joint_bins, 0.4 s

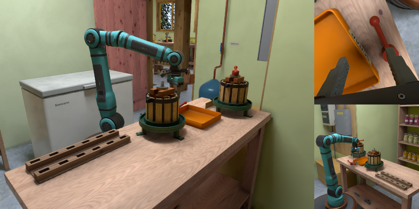R joints -73 -12 118 0 74 -52, 201 441 121, 1 0 -100, -83 -56 0, 58. Base. Camera 1502 406 500, -95 -5 -32, -6 100 0

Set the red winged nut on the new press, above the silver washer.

107 132 140 128 112 115 135 128 128 128
